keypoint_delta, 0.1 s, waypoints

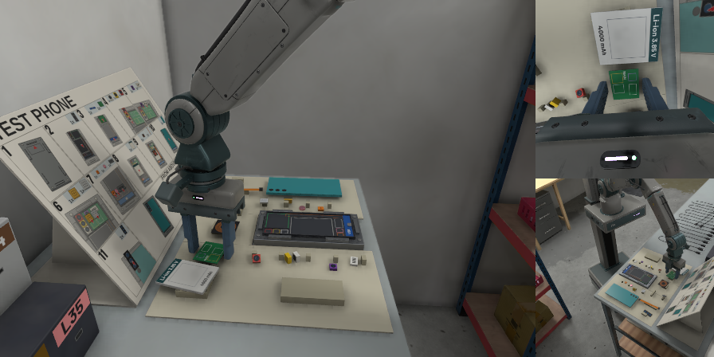R -98 366 494, 0 100 0, -96 0 28, 53. Camera 390, 0 44 90, 100 1 0

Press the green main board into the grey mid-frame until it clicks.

R501500499484500506511499498
